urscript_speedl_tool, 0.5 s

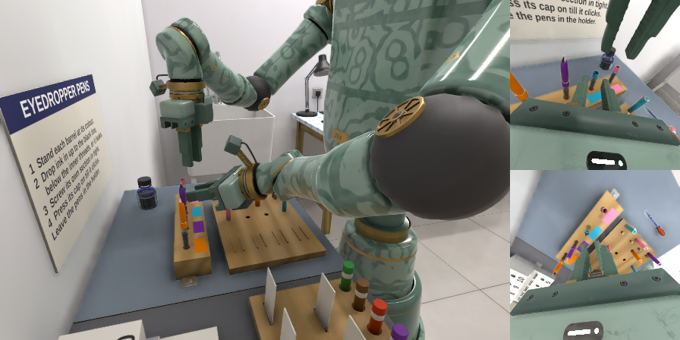R -129 200 538, -1 100 0, 36 1 93, 22. L -121 270 518, -88 34 34, 36 -1 93, 24. Base. Camera 367, 0 39 92, 100 0 0

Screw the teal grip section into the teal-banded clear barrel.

speedl(in_tool([-0.039, 0.194, 0.049, -0.01, 0.01, -1.39]), a=5) # right
rq_move(204) # right
speedl(in_tool([-0.005, 0.001, 0.009, -0.01, 0.00, 0.01]), a=5) # left
rq_move(200) # left
set_base([0.000, 0.000, 0.000])
